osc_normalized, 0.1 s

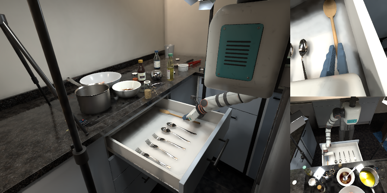R 364 -358 17, 76 4 -65, 2 -100 -3, 11. Camera -32 482 598, 59 -68 -42, -77 -63 -7

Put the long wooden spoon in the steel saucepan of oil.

[0.000, 0.000, 0.000, 0.000, 0.000, 0.000, 1.00]
